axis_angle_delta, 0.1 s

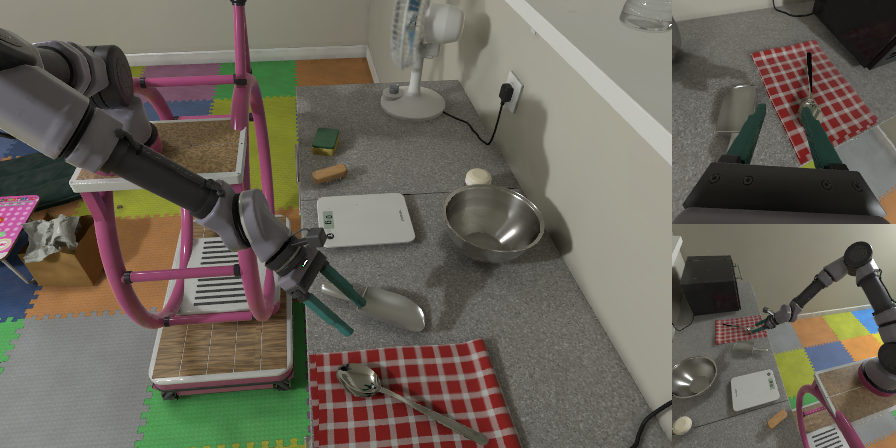R 706 401 108, 36 68 -64, 88 -47 0, 52. Camera 1140 337 762, -71 6 -70, 8 100 0

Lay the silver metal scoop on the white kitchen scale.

position: -5.0 -2.6 0.6; rotation: -0.28 0.33 0.90 1.3
